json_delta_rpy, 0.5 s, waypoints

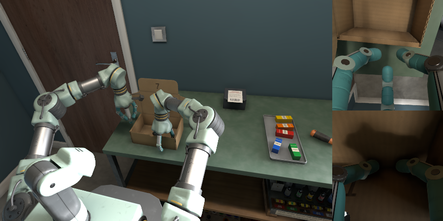R 516 -43 839, -17 0 -99, -49 -87 9, 32, tips 0 -23 145, 20 11 145, -23 14 146. L 571 136 937, 1 -7 -100, -81 -59 4, 25, tips 0 24 148, 19 -9 148, -15 -9 146. Base. Camera -129 -316 1580, 74 27 -61, 28 -96 -9

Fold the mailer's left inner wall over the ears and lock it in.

{"right": {"position": {"x": -0.2, "y": 1.0, "z": -1.9}, "rotation": {"roll": -0.1, "pitch": 0.1, "yaw": 0.0}, "grip": 0.28, "thumb": {"thumb_x": 0.0, "thumb_y": -4.9, "thumb_z": 0.9}, "index": {"index_x": 2.1, "index_y": 1.6, "index_z": 0.2}, "middle": {"middle_x": 3.9, "middle_y": -2.5, "middle_z": -1.6}}, "left": {"position": {"x": -15.6, "y": 33.0, "z": 16.6}, "rotation": {"roll": -5.7, "pitch": 0.6, "yaw": 8.9}, "grip": 0.14, "thumb": {"thumb_x": 0.0, "thumb_y": -5.0, "thumb_z": -1.3}, "index": {"index_x": -2.7, "index_y": -0.2, "index_z": -1.4}, "middle": {"middle_x": -0.7, "middle_y": -0.3, "middle_z": 0.1}}, "base": {"forward": -0.1, "left": 0.0, "turn_left": 0.0}}
